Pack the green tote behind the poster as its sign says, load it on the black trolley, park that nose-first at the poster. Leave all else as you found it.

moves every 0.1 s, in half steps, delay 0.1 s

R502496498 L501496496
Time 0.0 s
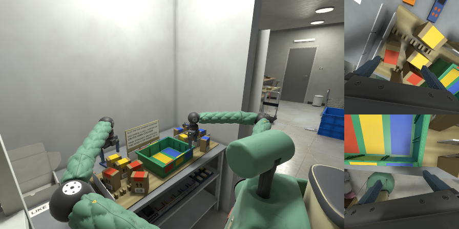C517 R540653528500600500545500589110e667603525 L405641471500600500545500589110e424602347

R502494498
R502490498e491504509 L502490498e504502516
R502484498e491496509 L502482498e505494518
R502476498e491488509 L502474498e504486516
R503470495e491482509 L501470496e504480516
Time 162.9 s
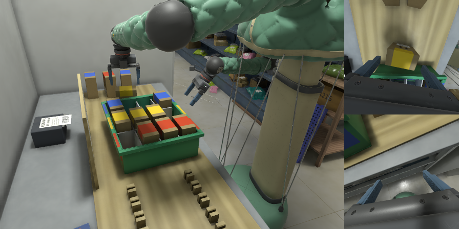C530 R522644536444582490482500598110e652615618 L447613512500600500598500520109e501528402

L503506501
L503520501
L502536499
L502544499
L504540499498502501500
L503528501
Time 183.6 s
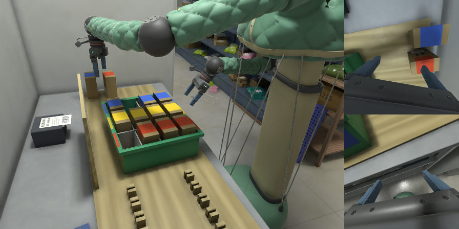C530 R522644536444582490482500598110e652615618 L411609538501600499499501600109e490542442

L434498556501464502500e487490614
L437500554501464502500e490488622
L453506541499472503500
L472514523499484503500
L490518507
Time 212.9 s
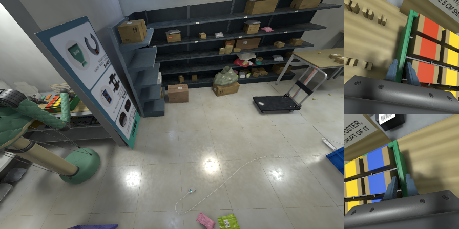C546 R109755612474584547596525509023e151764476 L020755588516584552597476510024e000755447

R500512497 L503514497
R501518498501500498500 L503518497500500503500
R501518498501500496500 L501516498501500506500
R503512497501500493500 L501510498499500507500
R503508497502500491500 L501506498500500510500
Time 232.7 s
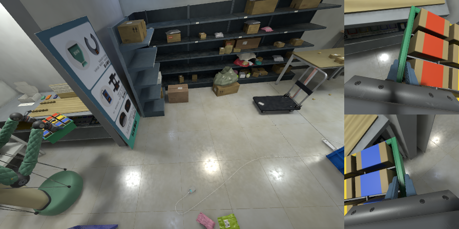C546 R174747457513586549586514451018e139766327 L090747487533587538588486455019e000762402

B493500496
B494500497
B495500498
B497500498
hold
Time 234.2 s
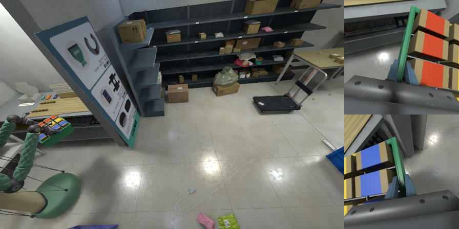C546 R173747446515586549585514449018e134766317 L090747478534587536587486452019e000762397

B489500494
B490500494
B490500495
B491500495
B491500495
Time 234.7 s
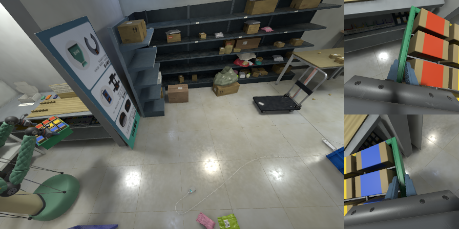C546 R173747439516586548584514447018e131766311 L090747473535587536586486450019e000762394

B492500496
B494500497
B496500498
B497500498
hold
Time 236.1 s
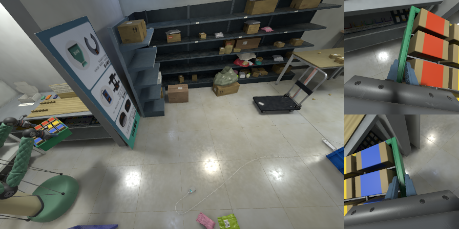C546 R173747434517586548583514446018e129766307 L090747470535587535585486449019e000762392

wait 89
R477482507 L519484487
R479484506 L516484487
hold
hold
hold
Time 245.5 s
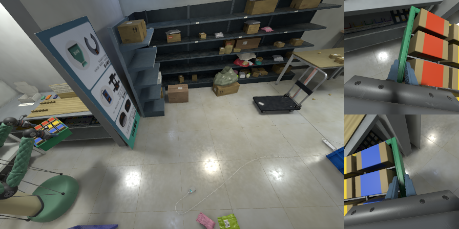C546 R173747434516586548583515446017e129766307 L090747470536587535585486449017e000762392

B500500499
B503500493
B509501481
B516501467
B522501453
R484486510 B527501441
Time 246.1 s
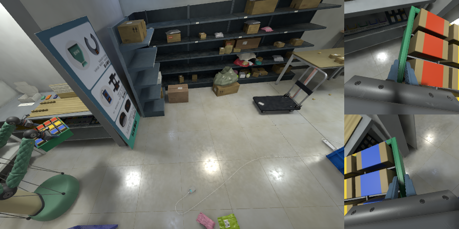C546 R181747430519586547579515441017e129766306 L100747471538587533581486443017e000762399

B532501431
B535501426
B537500421
B536500422
B536500423
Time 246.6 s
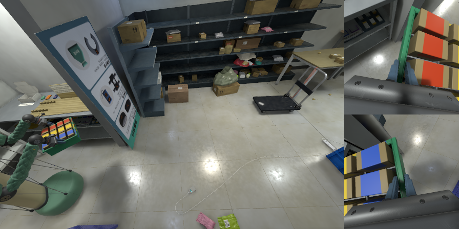C546 R212747410530586541562515423017e130766302 L145747469545587522564486425017e010762428

B533501428
B531501434
B526501445
B520501458
B513501470
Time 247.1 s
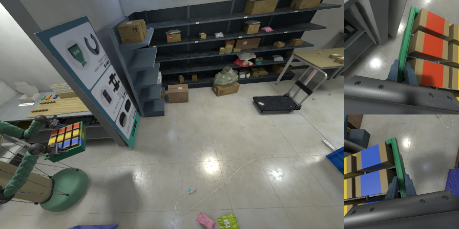C546 R235747384539586533542515411017e130766298 L183747458549587511545486412017e044762449

B507500484
hold
B503499500
B505498501
B508497501
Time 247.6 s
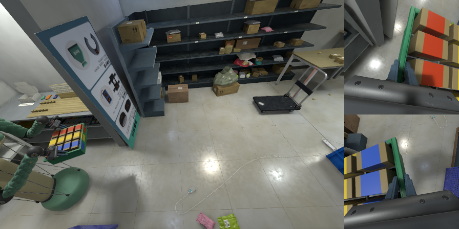C546 R237746379541586531539515409017e130766297 L189746454549587509541486410017e052762453

B510496500
B513495500
B515494500
B518493500
B520492499
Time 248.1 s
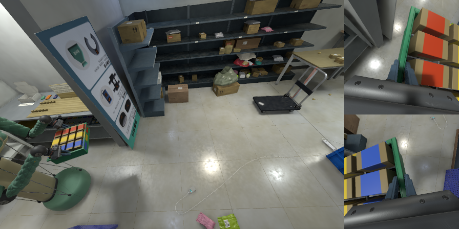C546 R246747379540586531539515409017e138766298 L197747455549587509542486410017e061762453

B522491499
B525489500
B527489500
B529488499
B532487499
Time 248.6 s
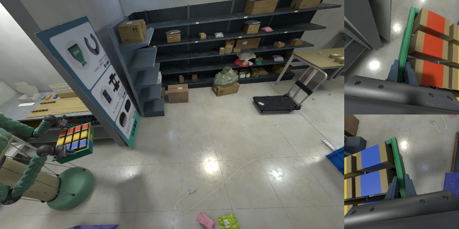C546 R258747380540586531538515409017e149766298 L210747455549587509541486410017e072762454

B534486499
B536486499
B537485499
B539484500
B541484500
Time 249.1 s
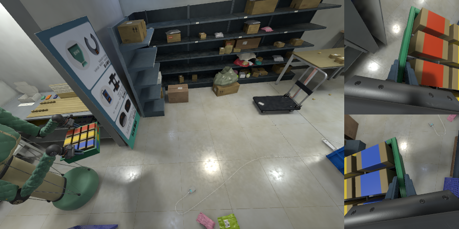C546 R280747380540586531538515409017e172766299 L232747455549587509541486410017e096762455

B543483499
B544482499
B546481499
B548481499
B549480499
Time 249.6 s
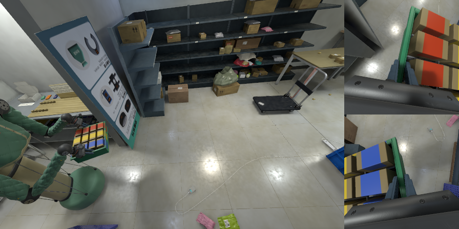C546 R305747380541586531538515409017e197766300 L257747456549587509541486410017e121762455

B550480499
B550479499
B552479499
B553478499
B554478498
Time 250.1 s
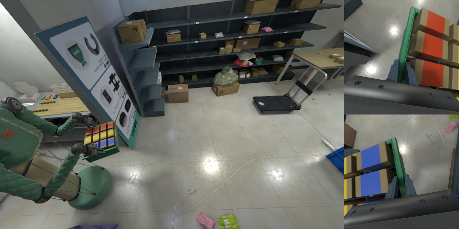C546 R331747380541586531538515409017e219766300 L283747456549587508541486410017e143762456

B554478498
B555478499
B555478499
B556478499
B555478499
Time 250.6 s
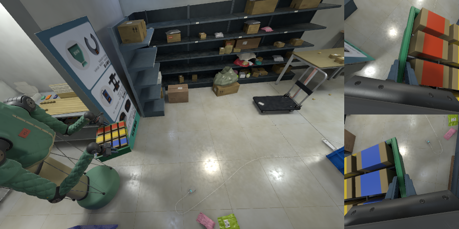C546 R361747380541586530537515408017e249766300 L314747456549587508540486410017e174762457

B556477499
B555478499
B556478499
B554478499
B555477499
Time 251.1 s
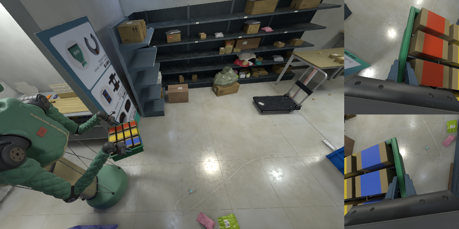C546 R392747380541586530537515408017e280766301 L345747457549587508540486409017e205762458

B553478499
B553479499
B551479499
B552479499
B550480499
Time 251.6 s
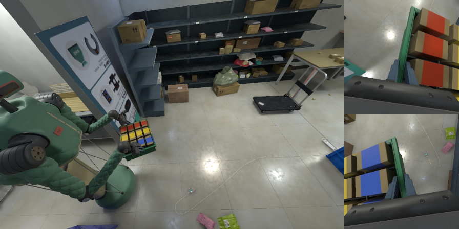C546 R425747380541586530536515408017e315766301 L378747456549587508540486409017e241762458

B551480499
B548480499
B547481499
B546481499
B544482499
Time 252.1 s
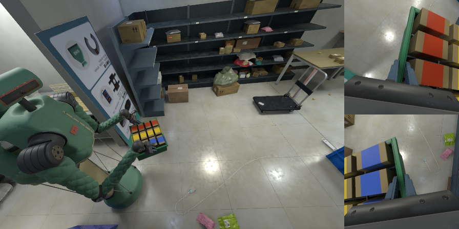C546 R449747380541586530536515408017e336766301 L402747456549587508539486409017e263762459

B543483499
B542483499
B540484499
B537485499
B535486499
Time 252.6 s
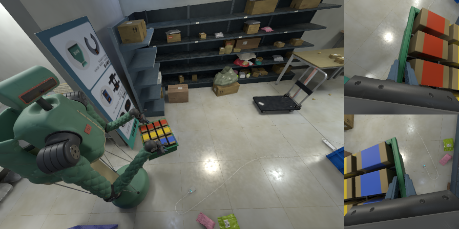C546 R473747379541586530536515408017e360766301 L426747456549587508539486409017e287762459

B532487499
B531488499
B529488500
B527489500
B524490500
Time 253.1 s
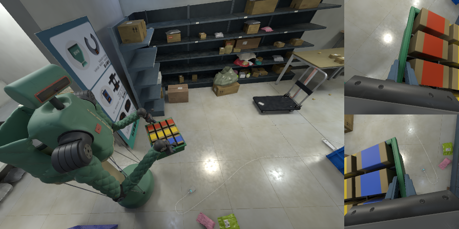C546 R490747379541586530536515408017e378766301 L443747456549587507539486409017e305762459

B523491499
B520492499
B518493499
B514494500
B512495500
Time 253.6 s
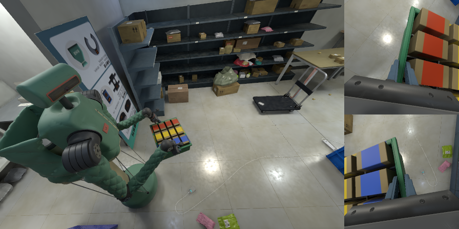C546 R501747379541586530535515408017e390766301 L455747456549587507538486409017e318762459

B510496500
B508497500
B505498500
hold
hold
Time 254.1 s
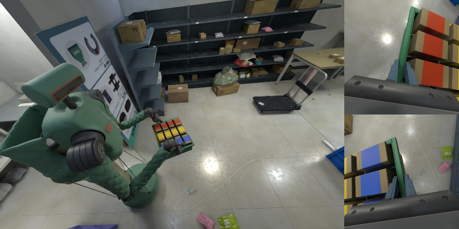C546 R506747379541586530535515408017e395766301 L460747456549587507538486409017e323762459

B502501500
B504501499
B506502499
B508502499
B510503499
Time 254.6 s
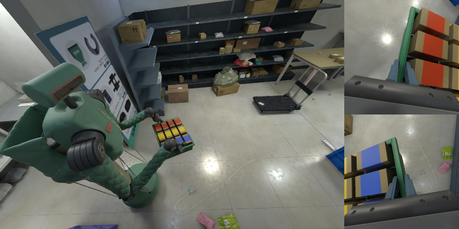C546 R507747380541586530535515408017e396766302 L461747457549587507538486409017e325762460

B512504498
B514504497
B516505497
B518505497
B519506497
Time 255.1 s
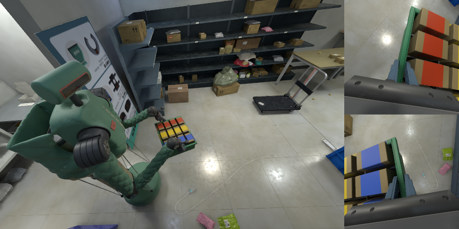C546 R513747383542586529534515407017e401766306 L468747460549587507538486408017e331762465

B521506497
B523507497
B525507496
B527508495
B528508495
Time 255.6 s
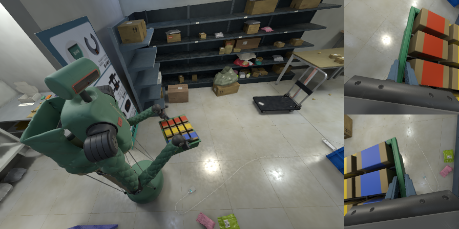C546 R523747388542586529533515407017e409766313 L478747466550587506536486408017e341762472

B530509495
B532510495
B534510495
B535510495
B536511494
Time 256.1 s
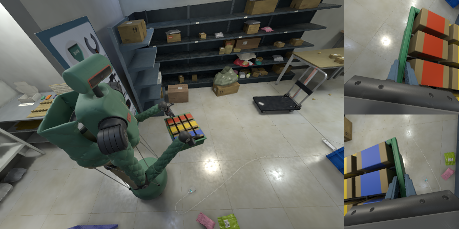C546 R536747396543586528532515406017e421766322 L493747475550587505535486407017e356762482

B538511494
B540512493
B540512494
B542513493
B543513493
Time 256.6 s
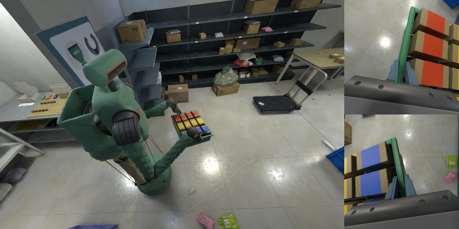C546 R553747404543586527529515406017e436766333 L512747484550587504533486407017e374762495

B544513493
B545513493
B547513492
B547513492
B548514492
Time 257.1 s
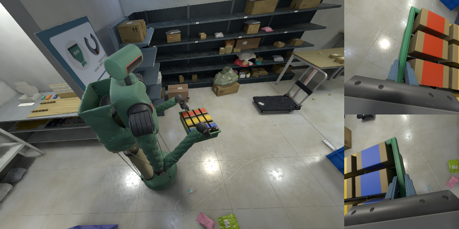C546 R574747414544586526527515405017e454766345 L535747495550587503530486406017e397762509

B550515492
B550515492
B552516492
B553516492
B554515492
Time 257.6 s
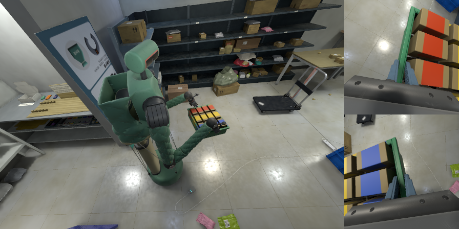C546 R596747424545586525524515404017e475766359 L559747506550587501527486405017e422762524

B553515491
B554516491
B554516491
B555516491
B554516491
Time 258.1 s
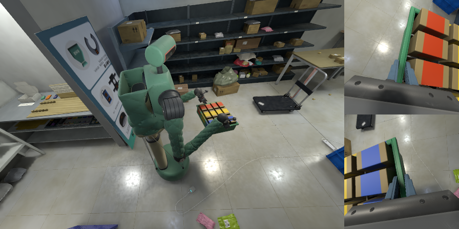C546 R621747434545586523521515403017e498766373 L587747517550587500524486404017e450762540

B555516491
B556516491
B557517491
B557517491
B557517491
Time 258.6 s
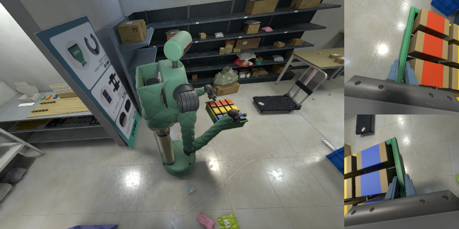C546 R646747444546586522518515403017e521766386 L615747528550587498521486403017e479762555

B557516491
B556516491
B557517491
B556517491
B555516491
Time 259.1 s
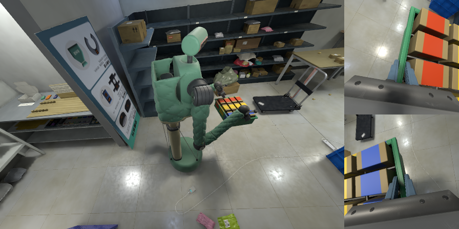C546 R673747453547586520515515402017e546766399 L644747538550587497518486403017e509762569

B555516491
B554516491
B554516491
B553515492
B553515492
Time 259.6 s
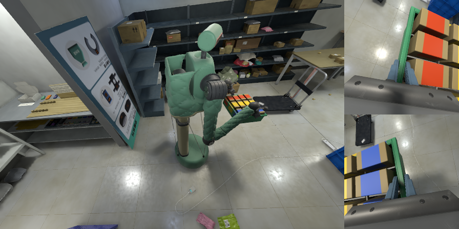C546 R701747461547586519511515402017e575766413 L676747547550587495515486402017e544762584

B552515492
B551515492
B550515492
B549515492
B549514492
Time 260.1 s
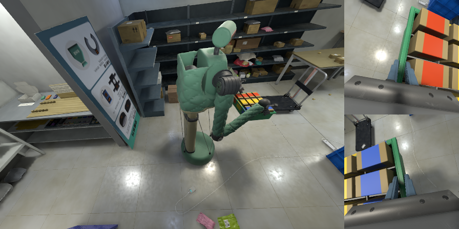C546 R723747467548586517509515402017e593766422 L700747554550587494512486402017e567762593

B548514492
B546513492
B545513493
B544513493
B543513493
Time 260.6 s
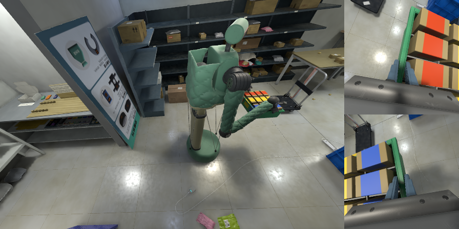C546 R746747472548586516506515401017e615766430 L725747560549587492509486401017e593762603

B541512493
B540512494
B538511494
B537511494
B536510494
